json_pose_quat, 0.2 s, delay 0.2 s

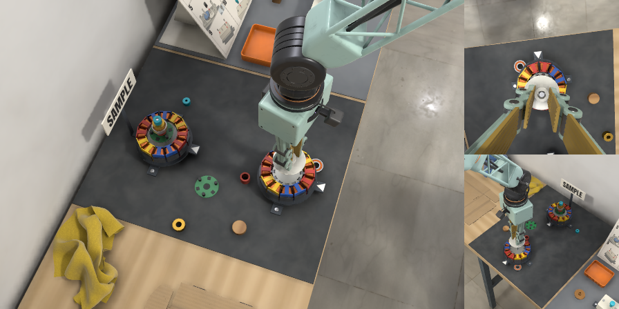R 830 154 136, 0 0 -100, 26 97 0, 26. Camera 731 649 1131, 19 -41 -89, -94 -33 -5
{"arm": {"position": [0.830, 0.154, 0.136], "rotation": [0.001, -0.130, -0.991, 0.000], "gripper": 0.026}}

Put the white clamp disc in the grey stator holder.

{"arm": {"position": [0.830, 0.153, 0.105], "rotation": [0.000, -0.130, -0.991, 0.000], "gripper": 0.017}}
